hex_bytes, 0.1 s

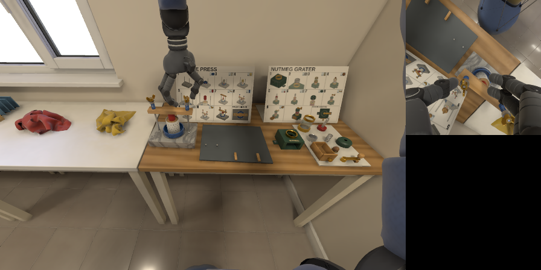R -78 292 529, 0 100 0, -84 0 -54, 60, tips 0 -42 169, 15 41 171, -15 41 171. Base. Head -6 42. Camera 1349, 0 68 74, 100 0 0

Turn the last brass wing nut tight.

7E27D8810800800800A6A8008008008007F37E38007F37E3800800800800800
